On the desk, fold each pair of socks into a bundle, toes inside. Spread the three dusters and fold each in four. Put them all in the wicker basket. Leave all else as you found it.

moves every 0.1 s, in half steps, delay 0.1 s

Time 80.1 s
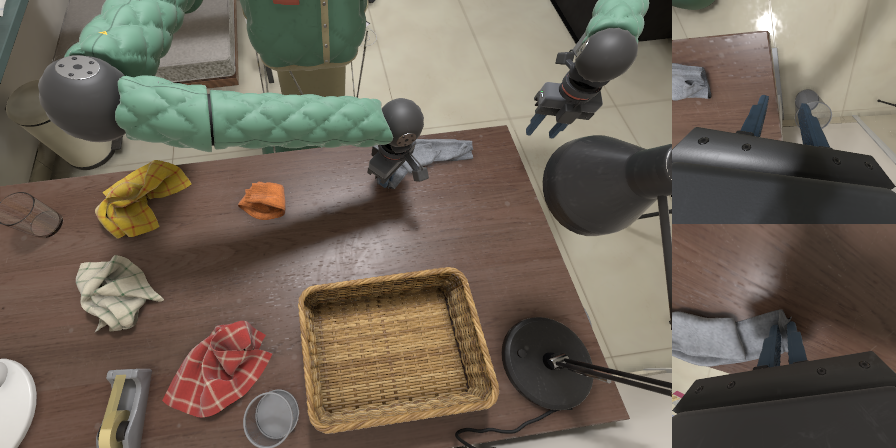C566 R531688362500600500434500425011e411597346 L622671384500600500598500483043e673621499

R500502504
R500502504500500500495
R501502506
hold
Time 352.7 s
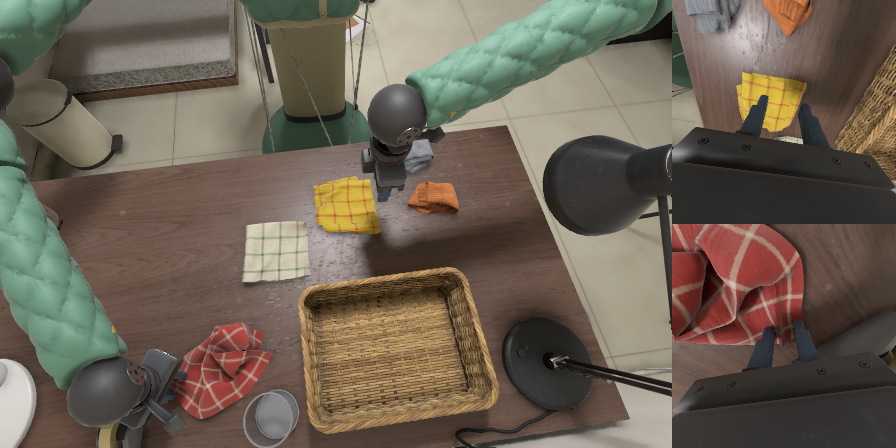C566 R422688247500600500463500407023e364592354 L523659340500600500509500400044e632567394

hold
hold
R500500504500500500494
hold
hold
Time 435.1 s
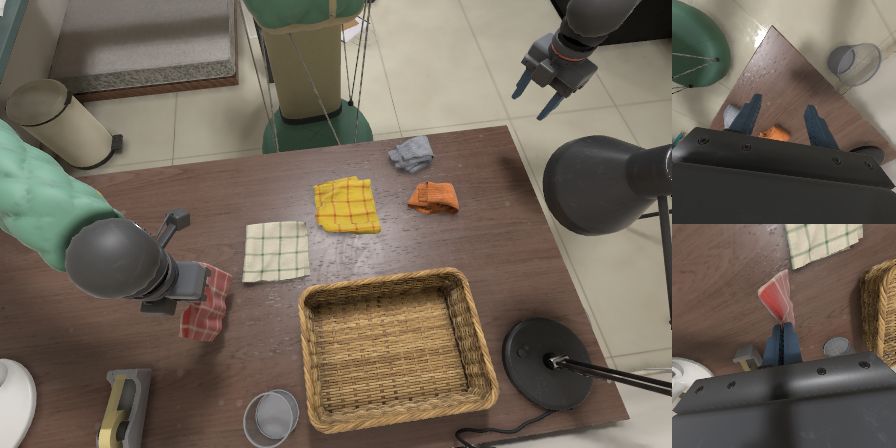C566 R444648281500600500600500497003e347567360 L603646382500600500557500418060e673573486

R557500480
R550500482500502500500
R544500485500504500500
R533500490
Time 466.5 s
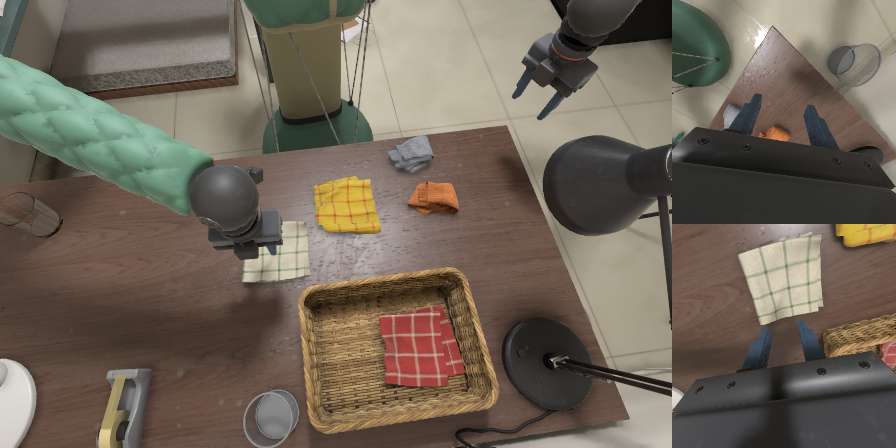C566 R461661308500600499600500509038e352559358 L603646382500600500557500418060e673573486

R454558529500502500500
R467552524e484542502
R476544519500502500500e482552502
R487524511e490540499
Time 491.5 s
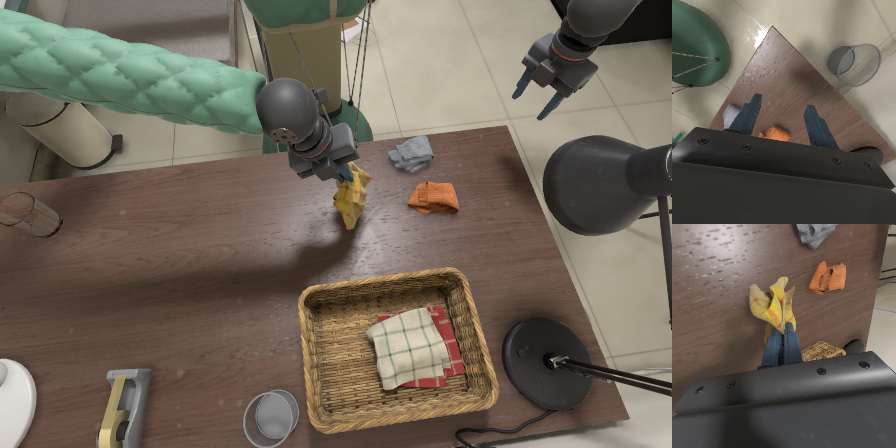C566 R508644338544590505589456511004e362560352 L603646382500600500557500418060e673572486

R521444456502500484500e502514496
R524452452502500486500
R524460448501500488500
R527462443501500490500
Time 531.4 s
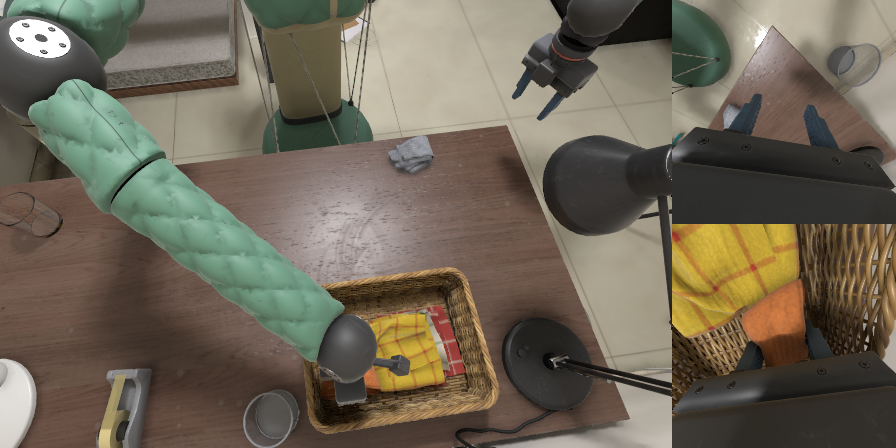C566 R506683250503598480513479403050e415576336 L603646382500600500557500418060e673572486

R498498504
R498498504498500500508
R497496506
R497494506500500500500
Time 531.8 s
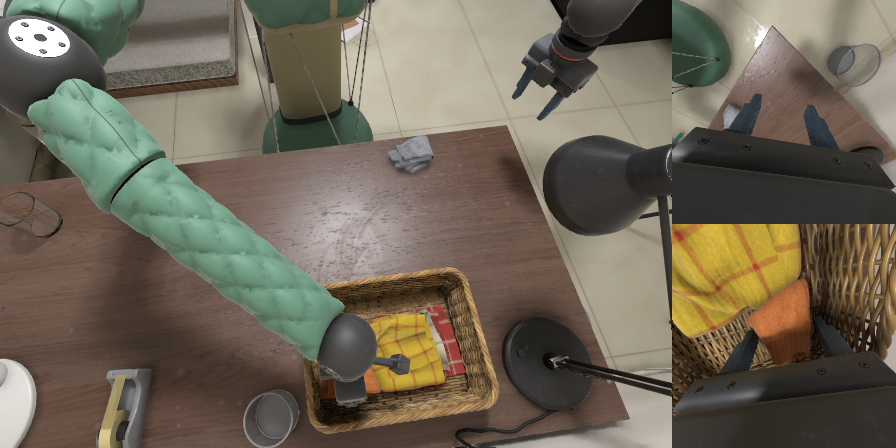C566 R506683251503598479513479403078e414575336 L603646382500600500557500418060e673572486

R497484508
R497470508
R497456508
R499450510500500500503
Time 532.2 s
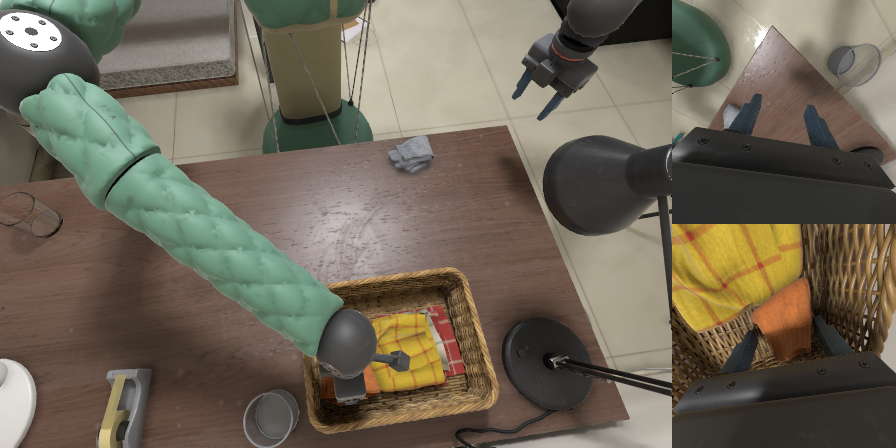C566 R506679252503598479513479403078e413572337 L603646382500600500557500418060e673572486

R499450512502500500500e510484501
R499450512504500500504
R499454510506500501500
R499456510506500501500
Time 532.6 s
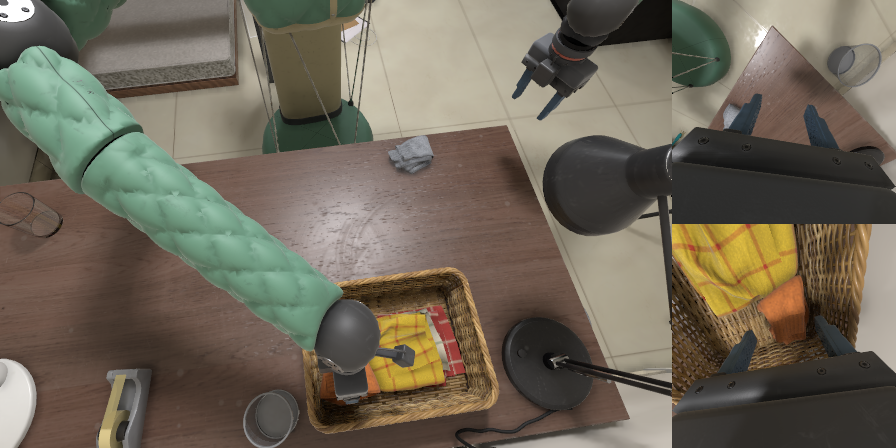C566 R506670254503598481513481403082e411566338 L603646382500600500557500418060e673572486

R501456508506500501500
R501460510
R501468510504500500503
R499472508
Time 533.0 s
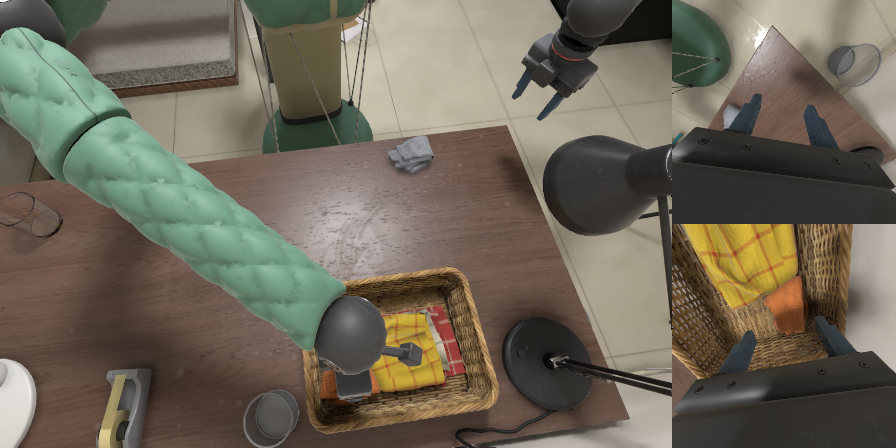C566 R506661256502599484513484402085e410562338 L603646382500600500557500418060e673572486

R499482506502500500500
hold
hold
R500478514502500500500
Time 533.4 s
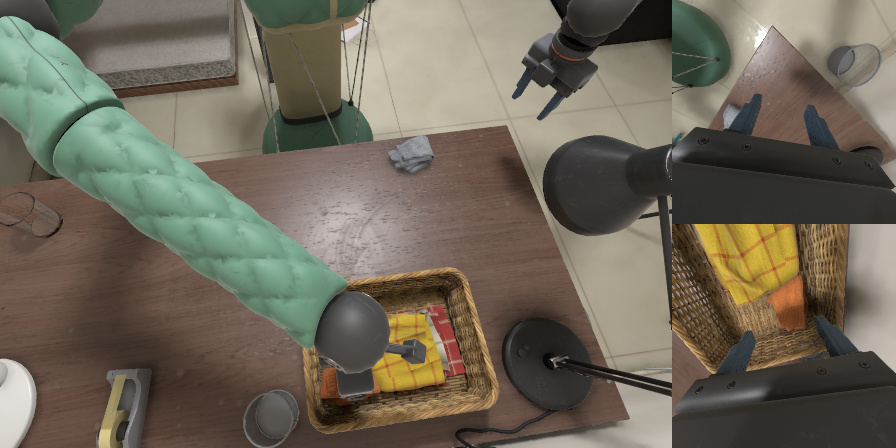C566 R507659256502599486513486402085e410562338 L603646382500600500557500418060e673572486

R505458531504500500504
R509454549506500501500
R513468566508500501503e508484503
R517476580508498501500e506480505
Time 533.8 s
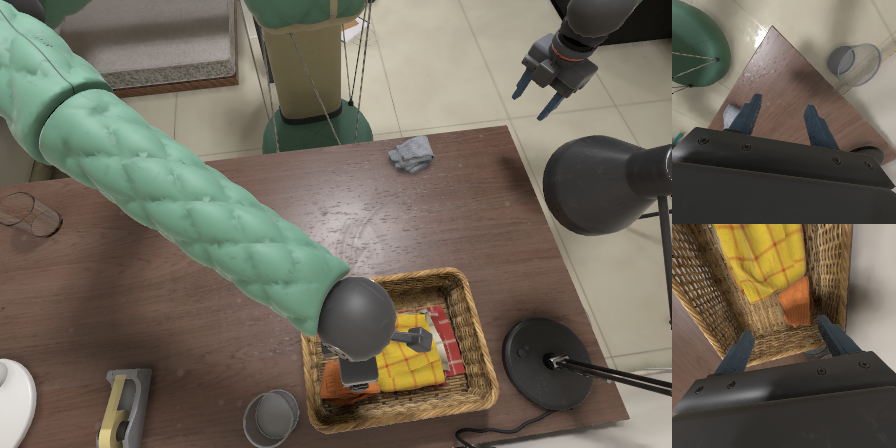C566 R508652264501599489513489402091e408556340 L603646382500600500557500418060e673572486

R521482595508496501503
R521486601508498501500
R522490605508498501500
R524492605508498501500e512486503
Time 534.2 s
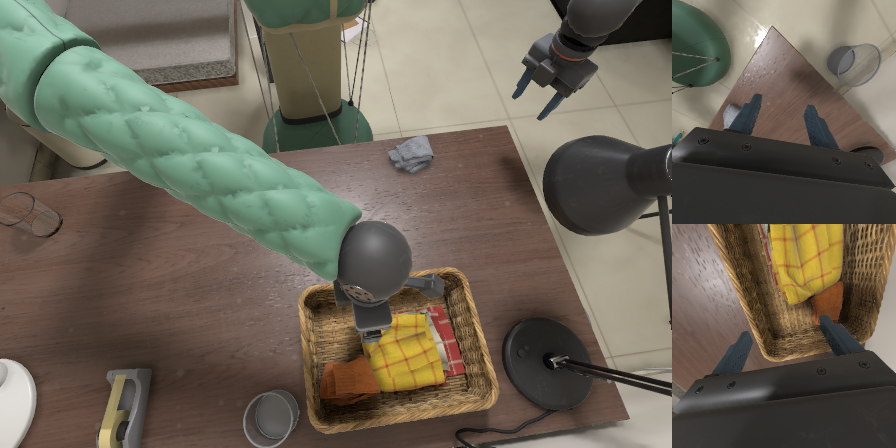C566 R513649284501600494515494401094e405550342 L603646382500600500557500418060e673572486

R526494606508496501504
R529494604506496501500
R529496600504498500500
R531500600504498500500
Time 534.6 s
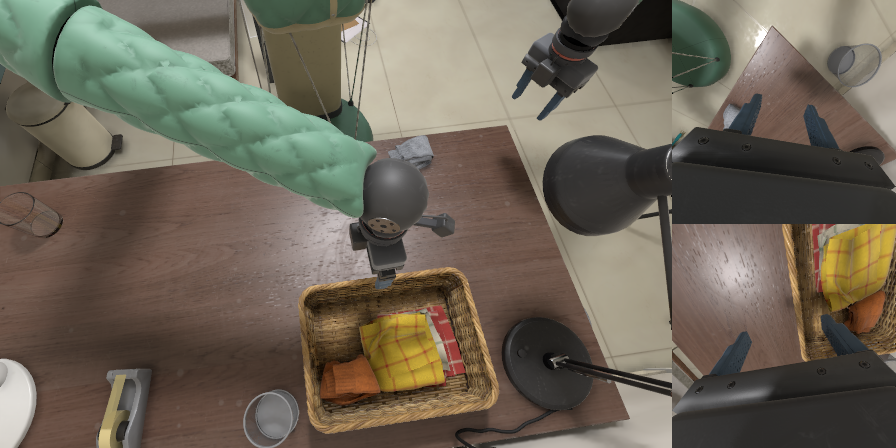C566 R519648306500600498518498402098e407545343 L603646382500600500557500418060e673572486

R533504602502496500504e536490500
R535504601
R537506601500496500500
R535508597502496500500
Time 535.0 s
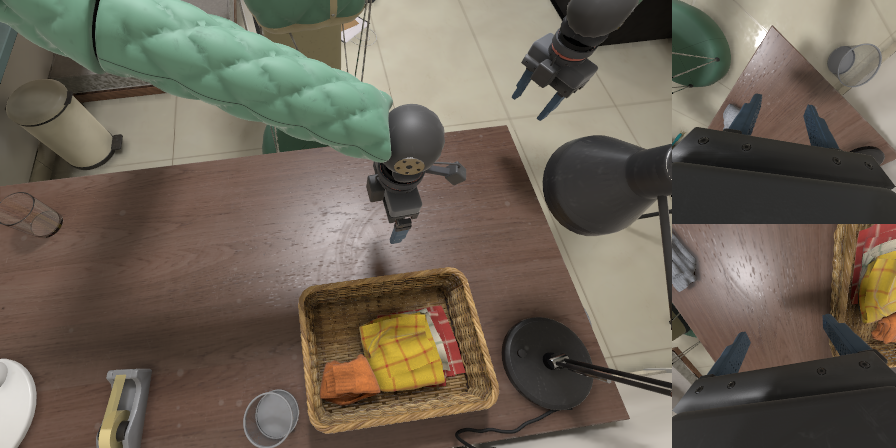C566 R527649327500600499520499402102e413541344 L603646382500600500557500418060e673572486

R537510597502496500504e553500498
R538512595e559500499
R538514595500496498500e561502499
R536518593e563506499
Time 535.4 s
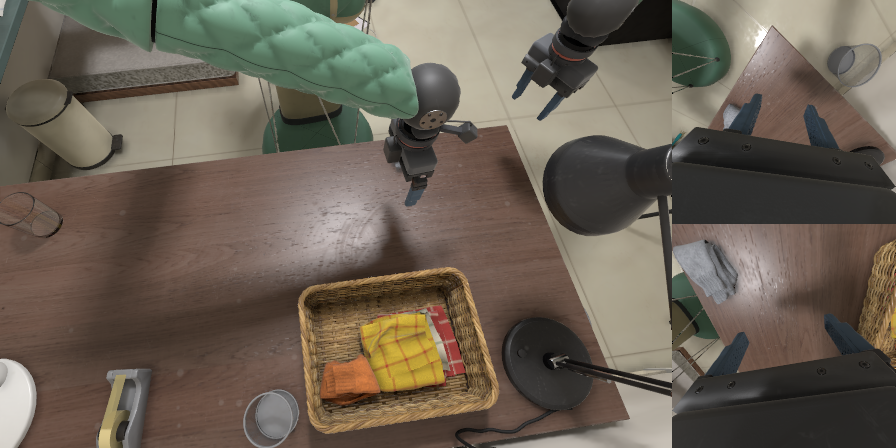C566 R535652347499600500522500402106e424539345 L603646382500600500557500418060e673572485

R534520588500498500503
R533526586500498500500
R531536582500496500500
R528546574
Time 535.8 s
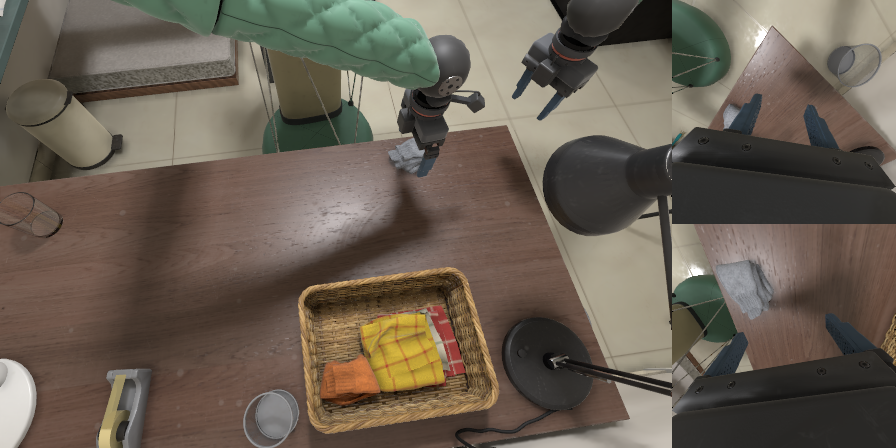C566 R543658366500600499524499403109e437540345 L603646382500600500557500418060e673572485

R525552565
R520548553502498498500e557536498
R516538540
R508518521
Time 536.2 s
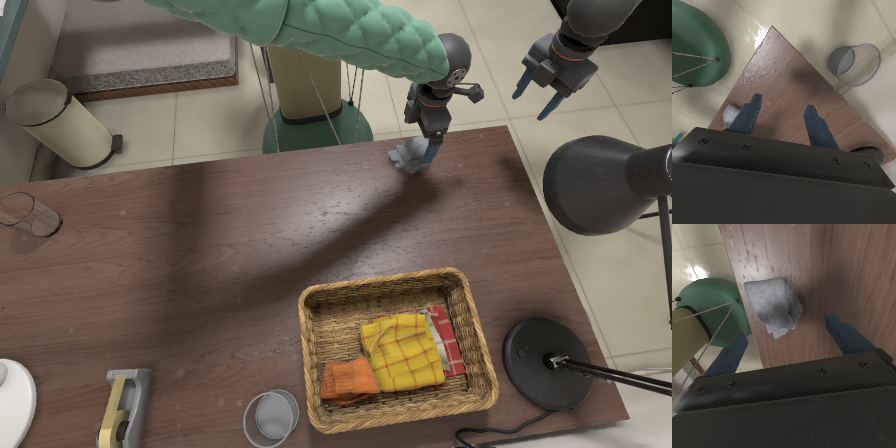C566 R549669378500600500526500403109e449545345 L603646382500600500557500418060e673572485

R499504508
hold
hold
R498506502
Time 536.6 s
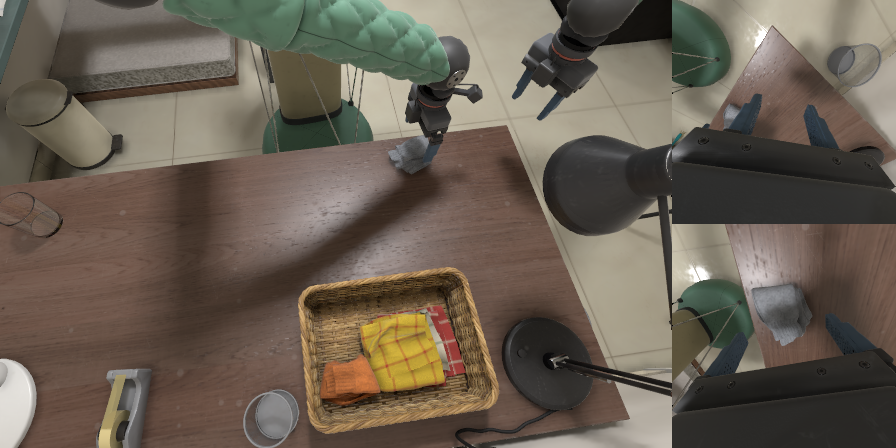C566 R549671380500600500526500403109e449545345 L603646382500600500557500418060e673572485

R498518502
R498528502
R498532500
R496536502
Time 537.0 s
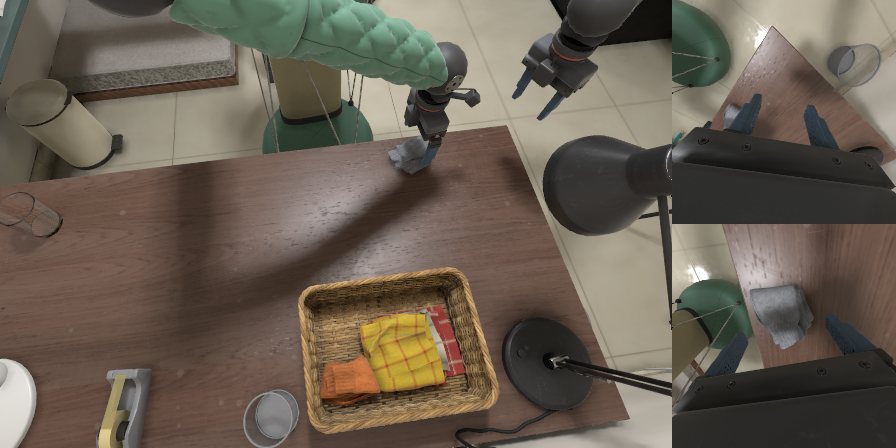C566 R549675380500600500526500403109e451549345 L603646382500600500557500418060e673572485

R498538502498500500500
R498538502
R498534502e517530496
R498528500e516526498
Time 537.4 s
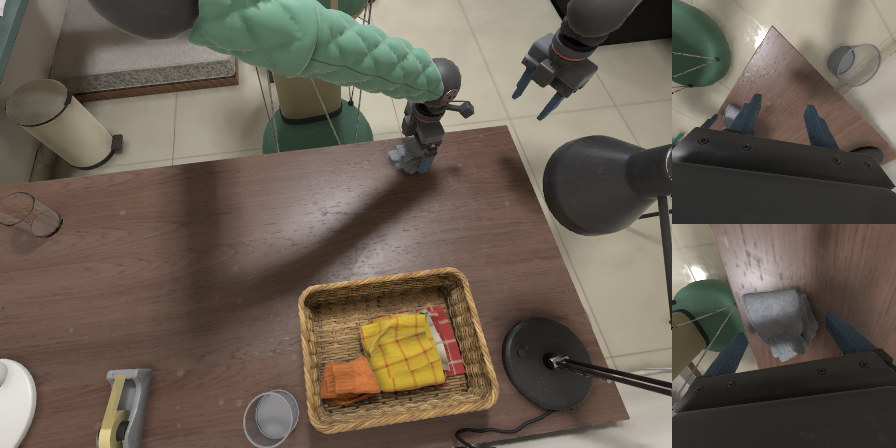C566 R549684380500600500526500403109e454554344 L603646382500600500557500418060e673572485

R498522502e514524498
R498510502e506518497
Re506514499
hold
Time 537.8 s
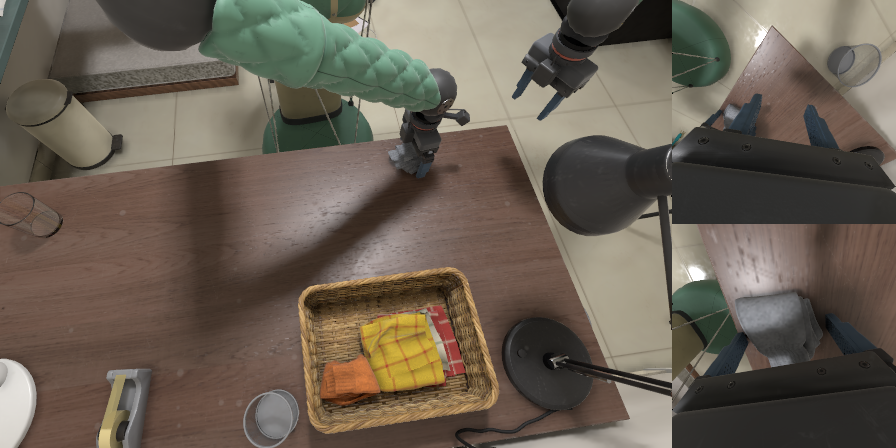C566 R549688380500600500526500403109e455556344 L603646382500600500557500418060e673572485

hold
R498498502500500500491
hold
hold
hold
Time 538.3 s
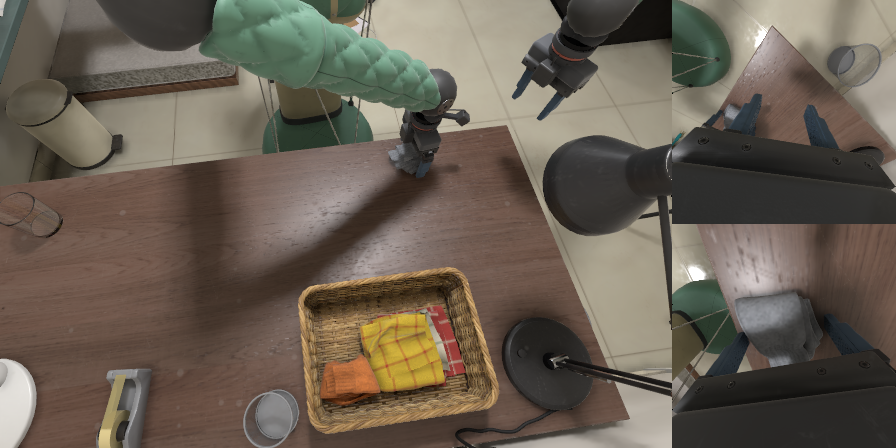C566 R549688380500600500526500403100e455556344 L603646382500600500557500418060e673572485

R498496502500500500490
hold
hold
R498498500500500500490
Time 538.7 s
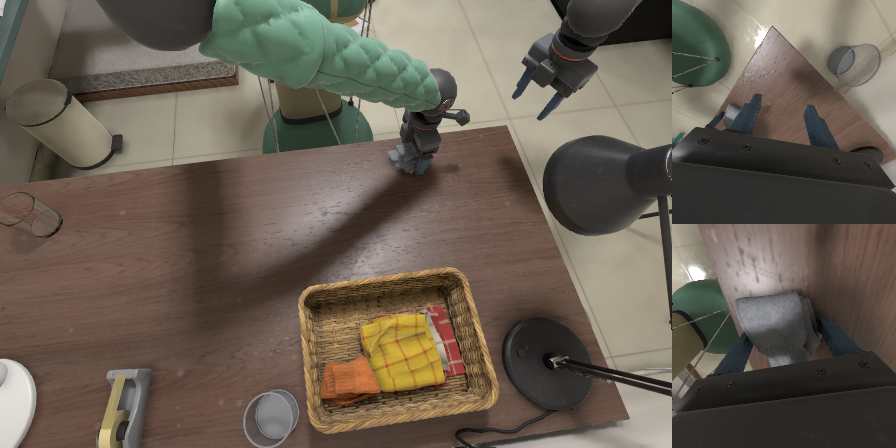C566 R549688380500600500526500403090e455556344 L603646382500600500557500418060e673572485

hold
hold
R498496502500500498490
hold
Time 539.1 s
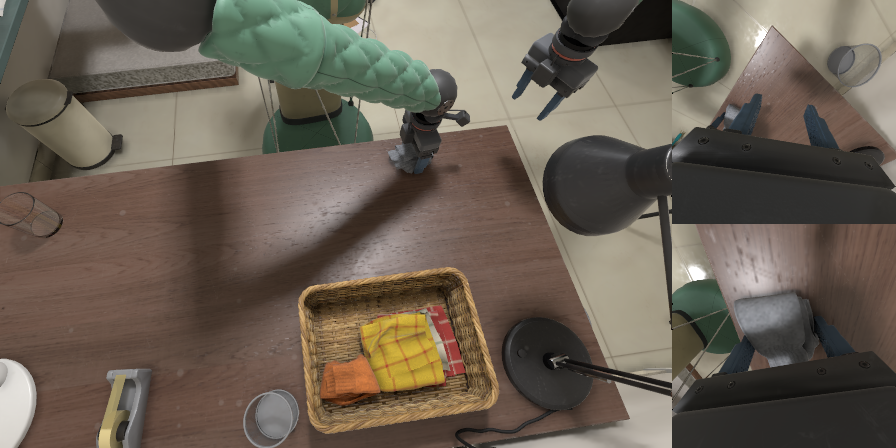C566 R549688380500600500526500403070e455556344 L603646382500600500557500418060e673572485

hold
hold
R500498502500500500490
hold
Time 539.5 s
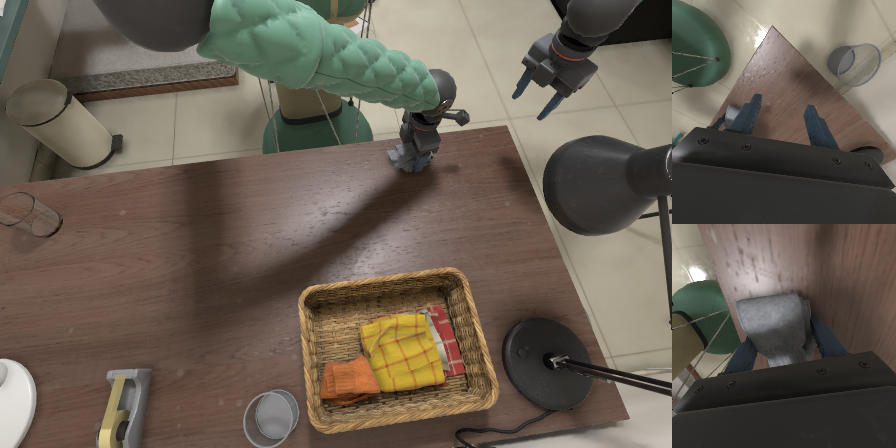C566 R549688380500600500526500403060e455556344 L603646382500600500557500418060e673572485

R498498502
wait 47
R498498502500500500490
hold
hold
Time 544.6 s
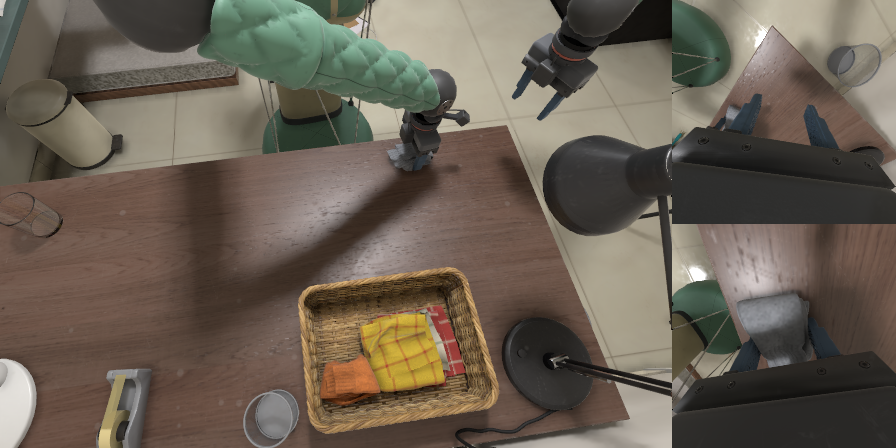C566 R549688380500600500526500403050e455556344 L603646382500600500557500418060e673572485

hold
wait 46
R498496502500500500490
hold
hold
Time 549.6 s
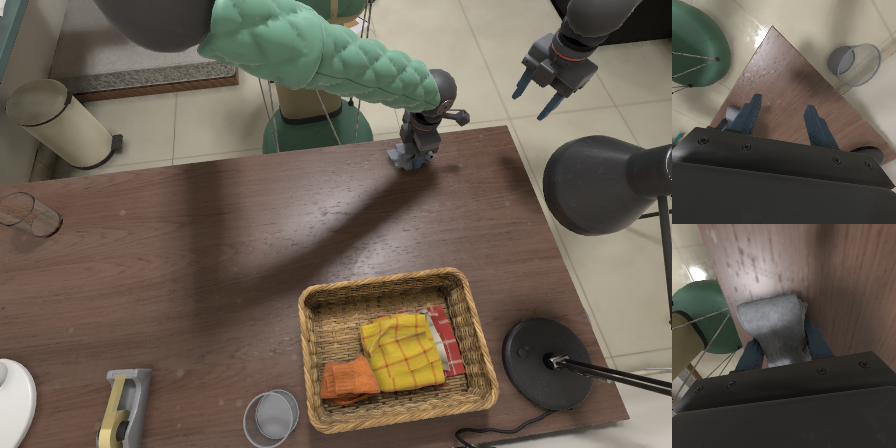C566 R549688380500600500526500403040e455556344 L603646382500600500557500418060e673572485

hold
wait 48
R498488500
R498476500
R498466500
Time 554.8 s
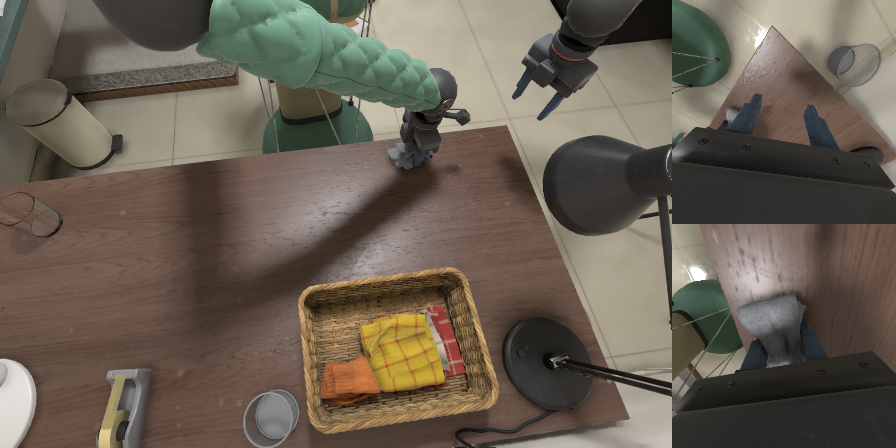C566 R549686380500600500526500403040e454555344 L603646382500600500557500418060e673572485

R496462498
R495458493
R491456489498502500500
R488458483e482480502
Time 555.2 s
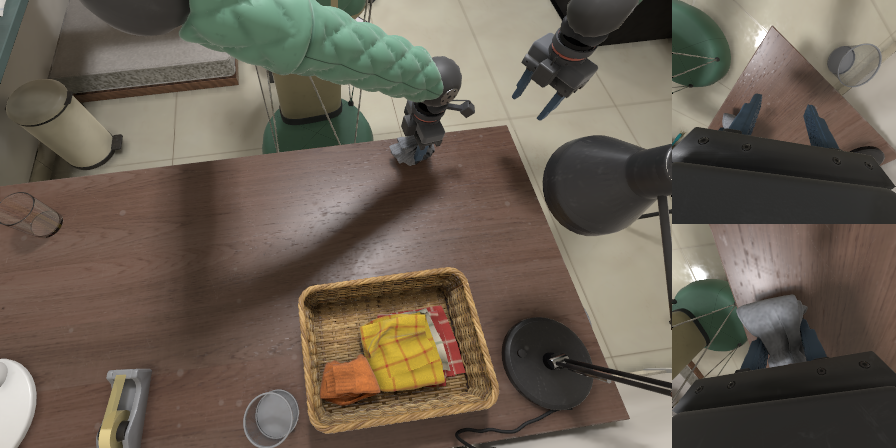C566 R548678378500600500525500403040e450550344 L603646382500600500557500418060e673572485

R486464480500502500500e480486500
R486470480e480494498
R488478485
R493488493
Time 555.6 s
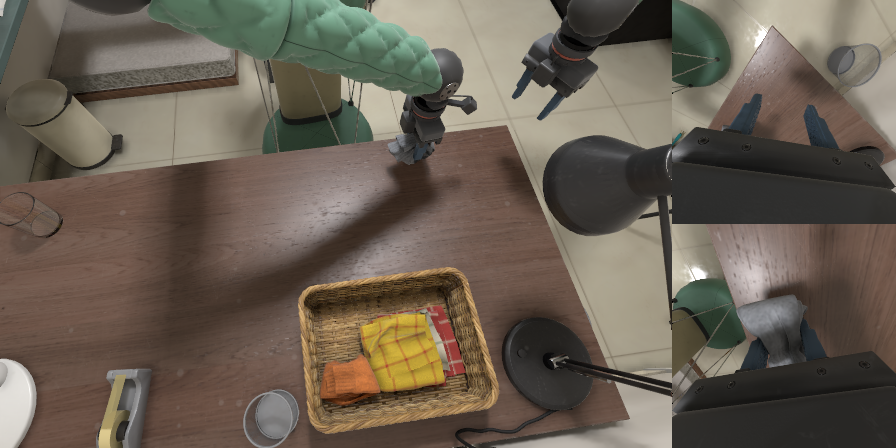C566 R546672374500600500524500403040e445546344 L603646382500600500557500418060e673572485

hold
hold
hold
hold
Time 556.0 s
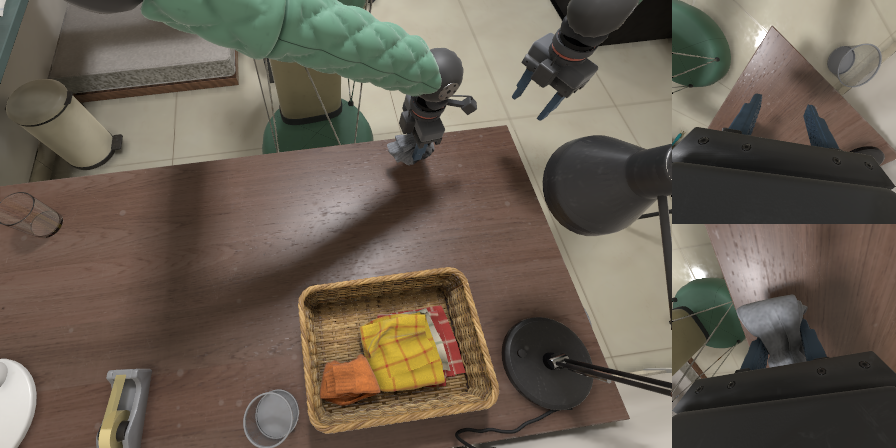C566 R546671374500600500524500403040e445545344 L603646382500600500557500418060e673572485

R491486489
R485474476500502500500
R480462464
R477458455500502500500
